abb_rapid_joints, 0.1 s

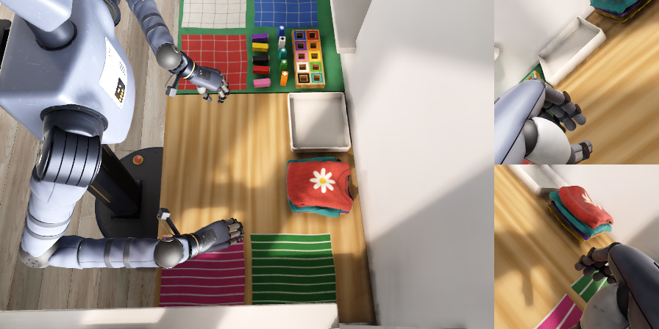R joints -35 22 17 123 56 -49 -34, 344 -287 842, 18 16 -97, 90 37 23, 84, tips 15 -3 124, 21 96 125, 4 97 125, -12 96 122, -27 95 106. L joints -3 50 -53 138 -13 -71 64, 325 153 863, 10 -2 -99, -99 14 -10, 20, tips 15 -29 124, 21 -64 125, 4 -65 125, -12 -65 122, -28 -67 109. Torso joints 775. Base. Camera 403 -534 1985, 2 37 -93, 100 -3 1
T_ROB_R: MoveAbsJ [-34.9,21.6,17.1,123.0,56.5,-49.1,-34.0], vmax, fine, tool0;
T_ROB_R: g_MoveTo 84.0;
T_ROB_R: Set_thumb [14.9,-2.7,124.5];
T_ROB_R: Set_index [20.7,96.0,125.3];
T_ROB_R: Set_middle [3.9,96.5,125.5];
T_ROB_R: Set_ring [-12.3,96.3,121.8];
T_ROB_R: Set_little [-27.3,95.2,106.4];
T_ROB_L: MoveAbsJ [-2.8,49.6,-53.4,137.7,-13.3,-71.1,63.8], vmax, fine, tool0;
T_ROB_L: g_MoveTo 19.7;
T_ROB_L: Set_thumb [15.0,-29.4,124.5];
T_ROB_L: Set_index [21.1,-63.8,125.1];
T_ROB_L: Set_middle [3.9,-64.6,125.0];
T_ROB_L: Set_ring [-12.3,-64.6,121.8];
T_ROB_L: Set_little [-27.8,-67.1,108.9];
Set_torso [775.1];
Set_base [0.0,0.0,0.0];

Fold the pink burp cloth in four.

T_ROB_R: MoveAbsJ [-39.0,19.1,22.4,124.3,50.7,-53.5,-31.3], vmax, fine, tool0;
T_ROB_R: Set_thumb [15.0,-2.7,124.5];
T_ROB_R: Set_index [20.7,95.4,126.0];
T_ROB_R: Set_middle [3.9,96.7,125.5];
T_ROB_R: Set_ring [-12.3,96.5,121.7];
T_ROB_R: Set_little [-27.1,95.0,106.4];
T_ROB_L: MoveAbsJ [-2.8,49.5,-53.4,137.8,-13.2,-71.2,63.8], vmax, fine, tool0;
T_ROB_L: Set_thumb [15.1,-29.3,124.0];
T_ROB_L: Set_middle [3.9,-64.5,124.4];
T_ROB_L: Set_ring [-12.3,-64.5,121.9];
T_ROB_L: Set_little [-27.7,-67.4,108.9];
Set_base [0.1,0.0,0.0];
